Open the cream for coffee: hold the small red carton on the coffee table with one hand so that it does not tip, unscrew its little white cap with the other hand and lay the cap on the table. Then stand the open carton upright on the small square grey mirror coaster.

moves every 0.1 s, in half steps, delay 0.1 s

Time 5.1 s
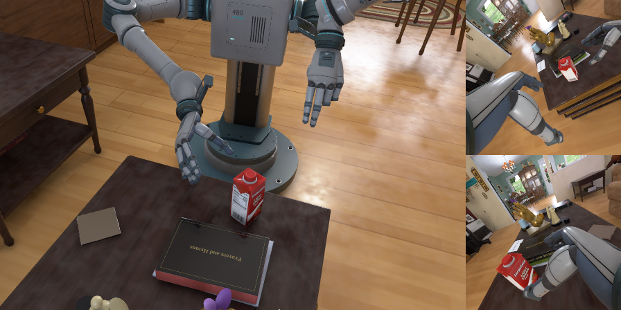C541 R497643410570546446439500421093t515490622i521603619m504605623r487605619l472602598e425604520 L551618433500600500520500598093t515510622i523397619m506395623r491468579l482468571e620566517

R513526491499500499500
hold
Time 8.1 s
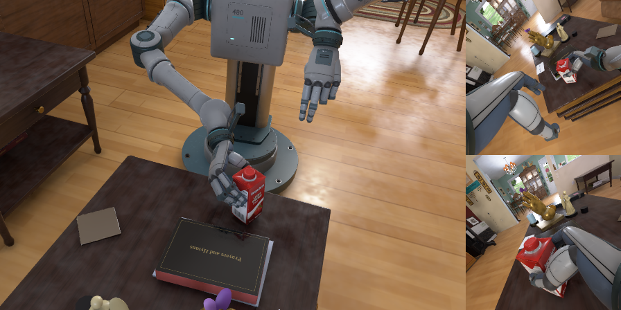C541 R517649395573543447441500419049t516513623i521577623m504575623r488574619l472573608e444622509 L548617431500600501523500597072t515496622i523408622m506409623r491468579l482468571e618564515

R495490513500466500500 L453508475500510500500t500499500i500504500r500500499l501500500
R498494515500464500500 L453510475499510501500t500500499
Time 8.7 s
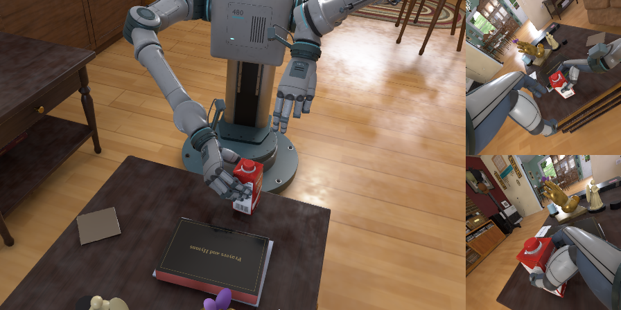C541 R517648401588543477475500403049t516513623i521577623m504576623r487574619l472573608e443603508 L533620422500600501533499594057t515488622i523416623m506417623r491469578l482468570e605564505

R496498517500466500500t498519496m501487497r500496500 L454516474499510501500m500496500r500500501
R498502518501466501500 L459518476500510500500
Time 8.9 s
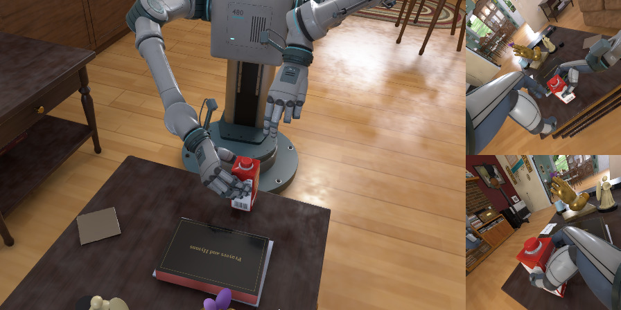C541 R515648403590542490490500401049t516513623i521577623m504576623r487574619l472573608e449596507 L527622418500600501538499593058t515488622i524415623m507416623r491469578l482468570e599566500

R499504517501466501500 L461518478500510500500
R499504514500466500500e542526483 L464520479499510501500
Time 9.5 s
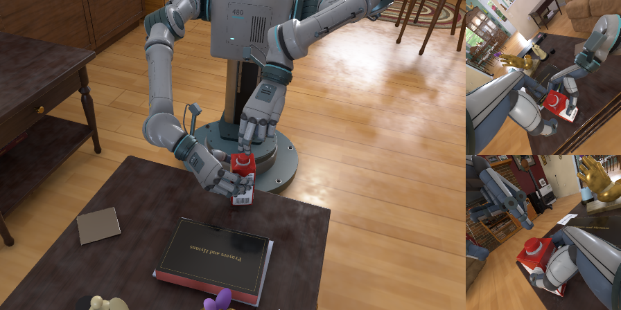C541 R515650409588543521523500403049t515513623i521577623m504576624r488575620l472573608e460604503 L515629411500600500548500588060t515490622i523415623m506415623r492469578l482468570e590573492

R500504503 L485524492
R500510500 L496518498
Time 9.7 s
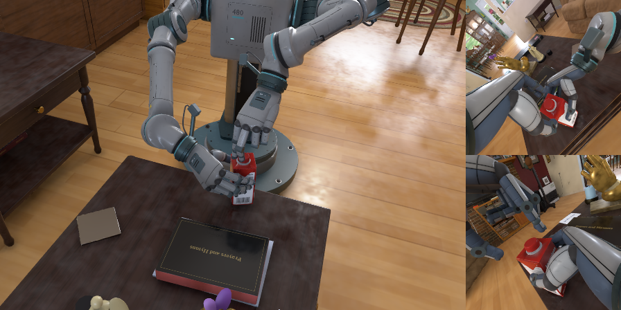C541 R514650409588543521523500403049t515513623i521577623m504576624r488575620l472573608e460604503 L513632410500600500550500586060t515490622i523415623m506415623r492469578l482468570e588574491

R500512500e512510495 L501514501
R501512501e513506496 L503512500
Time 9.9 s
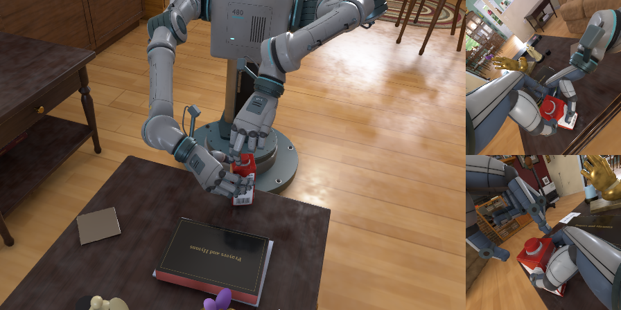C541 R514651409588543521523500403049t515513623i521577623m504576624r488575620l472573608e461605503 L513634410500600500551500586060t515490622i523415623m506415623r492469578l482468570e588575490

R500506500 L500508500e500502500
hold
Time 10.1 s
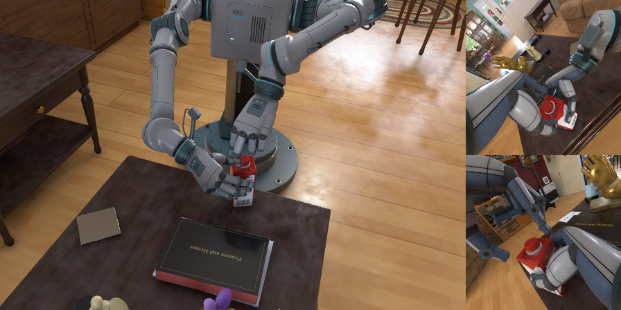C541 R515652409588543521523500403049t515513623i521577623m504576624r488575620l472573608e462605503 L513635410500600500551500586060t515490622i523415623m506415623r492469578l482468570e588576491

hold
hold
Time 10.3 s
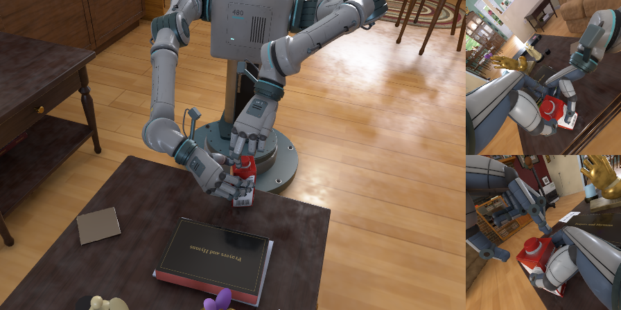C541 R514652409588543521523500403049t515512623i521577623m504575624r488574620l472573608e462605503 L513635410500600500551500586060t515490622i523415623m506415623r492469578l482468570e588575490

R500502500 L503504494t500494500i500501500m500506500
L506508492t500488500i500507500m500512500
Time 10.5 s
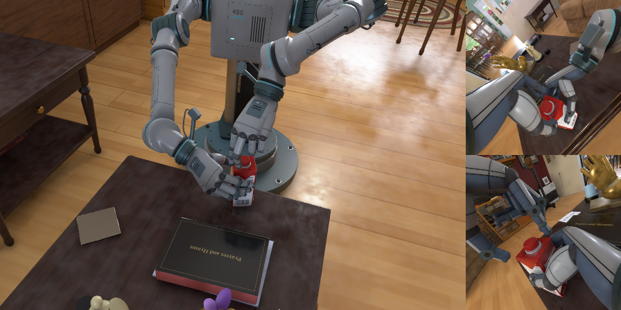C541 R515652409588543521523500403049t516512623i521577623m504575623r488574620l472573608e462605503 L513636410500600500551500586060t515490622i523415623m506415623r492469578l482468570e588575490

L506514492i500507500m500512500
L502514496i500507500m500512500
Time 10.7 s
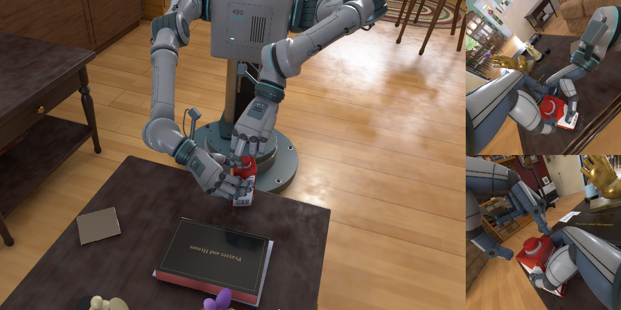C541 R515653409588543521523500403049t516512623i521577623m504575623r488574620l472573608e462605503 L513637409500600500551500586051t515485622i523417624m506421623r492469578l482468570e588576490

Lt500497500i500506500m500512500
Lt500497500m500511500
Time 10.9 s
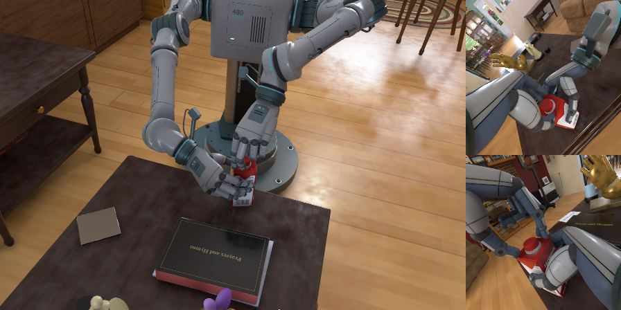C541 R515653409588543521523500403049t516512623i521577623m504575623r488574620l472573608e462605503 L514638409500600500551500586038t515479622i523422623m506429623r492469578l482468570e588576490

Lt500496500i500511500m500505500
Lt500490500i500511500m500499500
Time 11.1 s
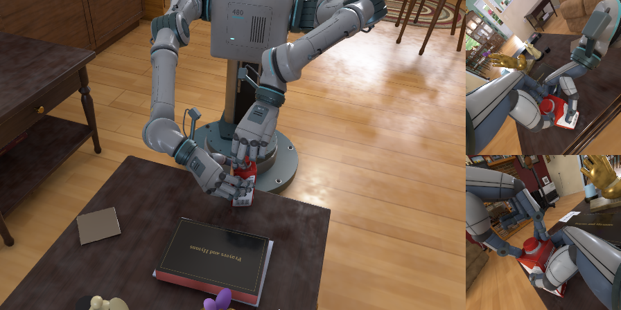C541 R515653409588543521523500403049t516512623i521577623m505575623r488574620l472573608e462605503 L514638409500600500551500586032t515477622i523426624m506435623r492469578l482468570e588577490

Lt500489500i500511499m500498499
Lt500498499i500505499m500505499
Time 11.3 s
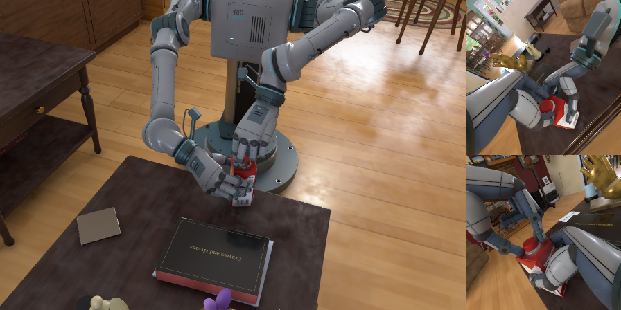C541 R514653409588543521523500403049t516512623i521576623m505575623r488574620l472573608e462605503 L514638409500600500551500586025t516474622i523433623m506435624r492469578l482468570e588577490

Lt501492496i499507498m500511496r500501497l501501498
Lt502484493i499510497m499514495r500501496l502501496
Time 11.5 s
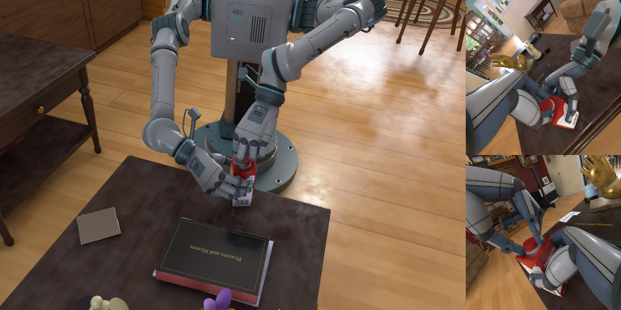C541 R514653409588543521523500403049t516512623i521576623m505575623r488574620l472573608e462605503 L514638409500600500551500586022t515472623i524435623m506435623r492469578l482468570e588577490

Rt497520495i500493499r500496499 Lt502480492i499510497m499513495r500501496
Lt502478491i498511497m499513494r500501496l502501496
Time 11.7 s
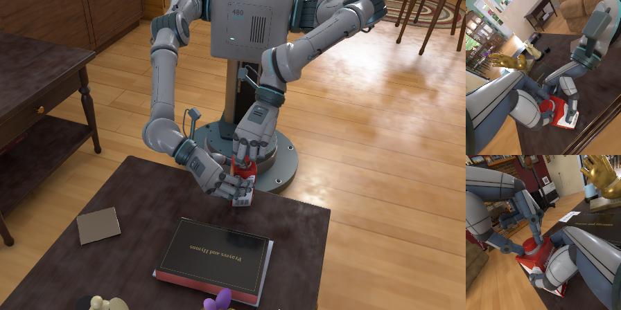C541 R514653409588543521523500403049t516512623i521576623m505575623r488574620l472573608e462605503 L514639409500600500551500586020t516472622i524437623m506437623r492470576l482468568e588577490

Lm500513495r500501496l501501496
Lr500501496l501501496
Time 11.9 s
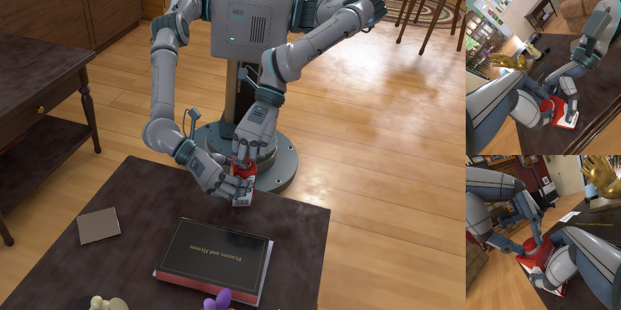C541 R514653409588543521523500403049t516512623i521576623m505575623r488574619l472573608e462605503 L514639409500600500551500586019t516471621i524437622m505437623r492470575l483469566e588577490

Lt502480492r500501496l501501496
Lm500514494r500501496l501500496
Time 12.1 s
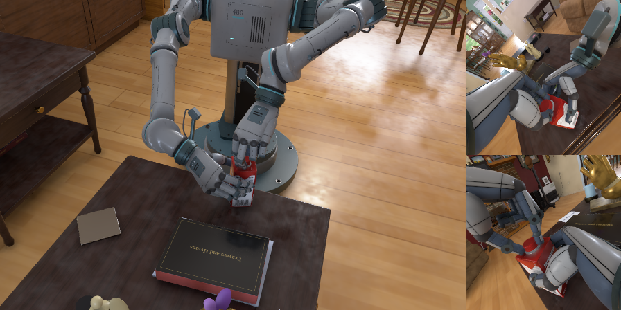C541 R514653409588543521523500403049t516512623i521576623m505575623r488574619l472573608e462605503 L514639409500600500551500586019t516470621i523437623m506437623r492471572l483470563e588577490

L501500499500492500500r500501496
L501500499500474500500r500501496
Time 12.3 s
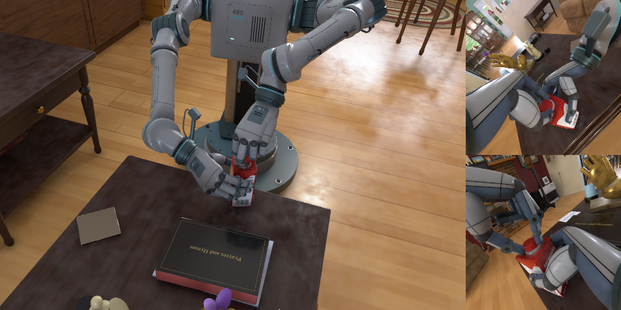C541 R514653409588543521523500403049t516512623i521576623m505575623r488574619l472573608e462605503 L514639409500600500551500586019t516471621i523437623m506437623r492471570l484470560e588577490

L500500500500458500500r500500496l500499498
L500500500500448500500t504476490i498512497m498515493
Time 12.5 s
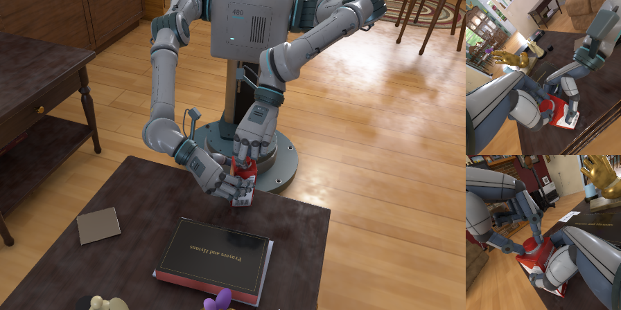C541 R515653409588543521523500403049t516512623i521577623m505575624r488574619l472573608e462605503 L514639408500600500539500592019t514471621i523438622m507437623r492472568l484470559e585573491

L501500501500440500500t506474489i498512497m498517493r500500497
L500502500501436499500t508473489m499517492r500500497
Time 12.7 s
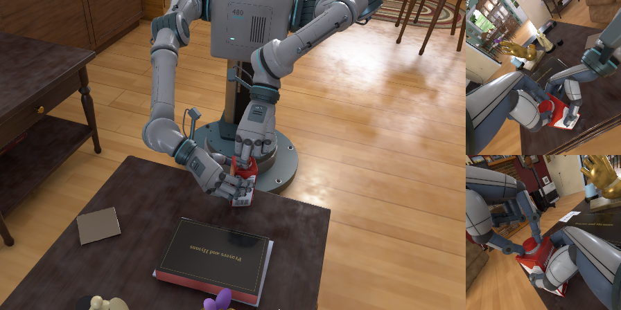C541 R515652409588543521523500403049t515512623i521577623m505575624r488574619l472573608e462605503 L514638408500600500525500597019t512471621i523439622m507436623r492472566l483469557e583572491

L500502500501438499500
L500502500500440500500
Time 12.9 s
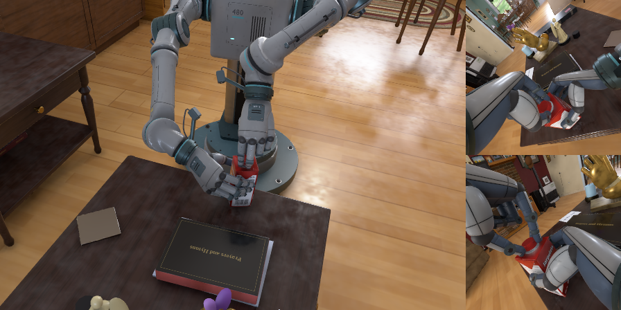C541 R515652409588543522524500403049t515512623i521577623m505575624r488574619l472573608e463605503 L514638408500600500496500600018t509471621i523440622m507436623r492472565l483469557e573569492

L500502500500456500500t514473489m498518492r500499498
L500502500501478499500
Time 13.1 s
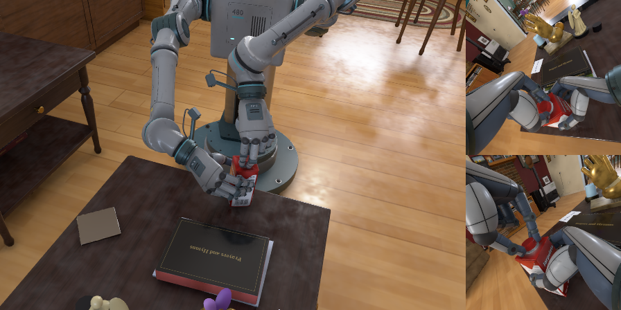C541 R515652409588543522524500403049t515512623i521576623m505575624r488575619l472573608e462606503 L514638408499600500479500598018t507471621i523441622m508436623r492472565l483469557e570568493

Lt517473488i499508497
hold
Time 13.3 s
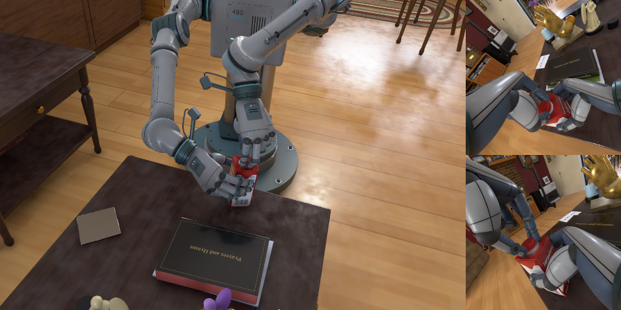C541 R514652409588543522524500403049t515512623i521576623m505576624r488575619l472573608e462606503 L514638408500600500471500596018t508471621i523440622m507436623r492471564l483469557e567569493

Lt512474489i498511497
Rm500486496r500496500l500501500 L499500501500500500500t503475489i497514496m499516493
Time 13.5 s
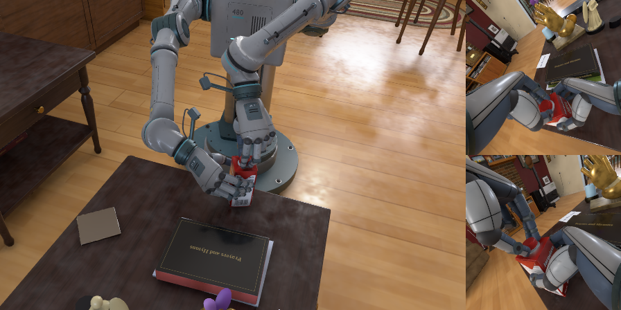C541 R514653409588543521523500403049t515512623i521576623m505576624r488575619l472573608e462606503 L514638409500600500470500595018t522470621i524437623m506438623r492471564l483469557e567569493

R503502500500502500500 L500500500t498477491m500513494
R501502499500510500500 L500500500500492500500t496479492i498513496m500512495
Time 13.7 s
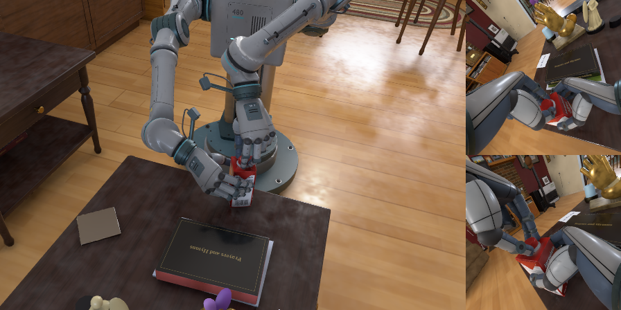C541 R514653409588543521523500403049t515512623i521576623m505575624r488575619l472573608e462605503 L514638409500600500470500595017t523470621i523437623m505439622r492471564l483469557e567569493

R501502499500522500500 L500500500500484500500t495481493i499512497m501510495
R500502500500530500500 L499500501500478500500t496482493i499511497
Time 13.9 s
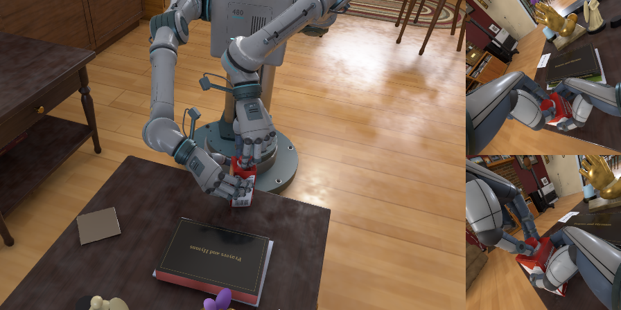C541 R514653409588543519520500402049t515512623i521576623m504575624r488575620l472574608e461603503 L514638408500600500468500595018t522471621i523437623m506439623r492471564l483469557e566569493

R500502503500536500500e453452516 L499502501500474500500i498510497m500511495
R500502503500538500500 L500502500500472500500t499483494
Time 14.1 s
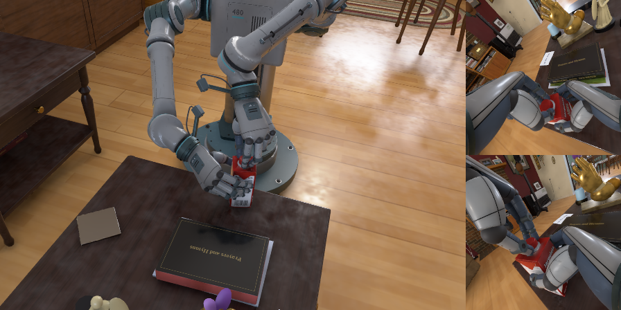C541 R514653409590543509510500400049t515512623i521576623m504575624r488575620l472574608e457596505 L514638409500600500460500592019t519471621i524437623m507437623r492471564l483469557e564569493

R500502503500536500500 L500500500501474499500t499482494m499513495
R500502503500530500500 L500500500503478500500t499480492i499511497m499514494
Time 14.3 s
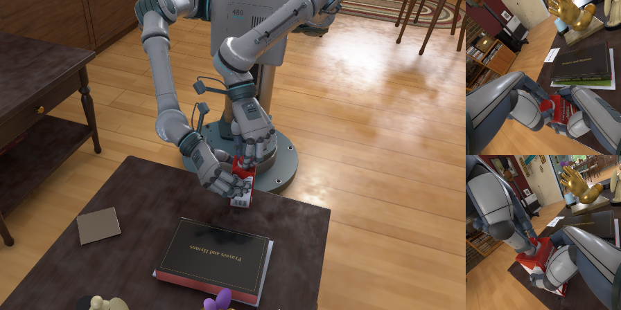C541 R515653409591542496496500400049t515512623i521576623m504575624r488575620l472574608e451593507 L514638408500600499451500587019t518471621i523437623m507437623r492471564l483469557e561570493

R503502503503520500500 L499500501500484500500t500478492
R512502508504514499500e497490503 L499500501500486500500t500477491m499515493
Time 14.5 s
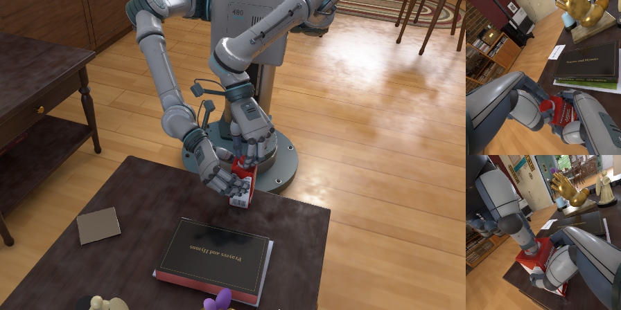C541 R515652409589542484482500402049t515512623i521576623m504575624r488575620l472574608e443595509 L514638408500600500443500582019t517471621i524438622m506437623r492471564l483469557e557572493

R508502506503516500500t500520495r500495499e541448495 L499500501500486500500i498511497
R506500503499524501500e568430494 L500500500500482500500
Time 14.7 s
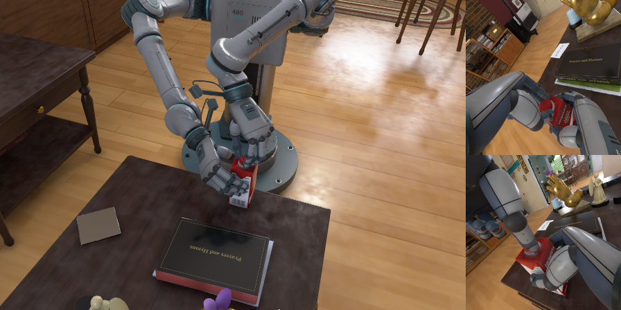C541 R515652409589542480477501403049t514513622i521577623m504576624r488576620l472574608e446590509 L514638409500600500438500579018t516471621i524439622m506437623r492471564l483469557e556572493

R504500502499532501500 L499500499500478500500t503477491
R503500500500536500500 L497500500501476501500t503478492i498509498
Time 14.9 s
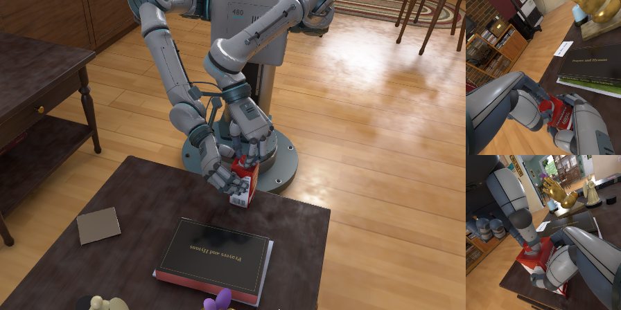C541 R515652409587542473470500404049t514513622i521577623m504576624r488576620l472574608e450586509 L514638409500600500434500575018t515471621i524439622m506437623r492471564l483469557e554573493

R504500502501538501500 L497500500501474501500
R506500503501538501500 L499502499500472500500
